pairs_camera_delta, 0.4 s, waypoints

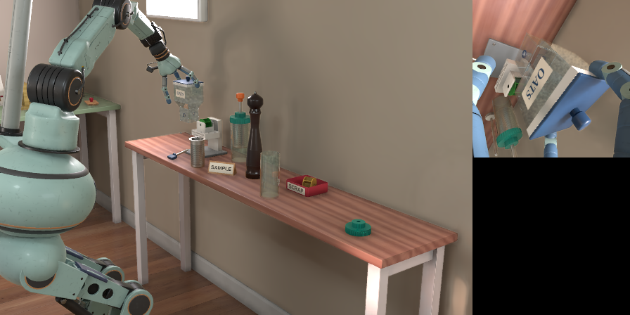R -207 -271 2443, 44 72 54, 67 -67 34, 120, tips 0 -80 147, 55 26 147, -55 31 148. Base. Camera 649, 0 -96 -27

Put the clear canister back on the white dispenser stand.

position x=+44 y=-29 z=-59 rotation rx=+0.0 ry=+1.1 rz=-0.2 grip=-15 thumb thumb_x=+0 thumb_y=-1 thumb_z=+0 index index_x=-15 index_y=-1 index_z=+1 middle middle_x=+18 middle_y=-4 middle_z=+0 | base forward=+0 left=+0 turn_left=+0.0
